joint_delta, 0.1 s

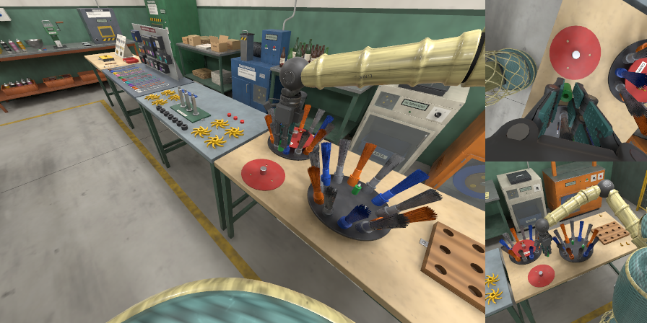R joints 123 23 66 101 118 75 1, 700 35 245, 1 1 -100, 92 -40 1, 18. Torso joints 622. Base. Camera 131 23 628, 72 21 -67, 28 -96 0

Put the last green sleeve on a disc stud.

R526552492535508517511482 B500500500
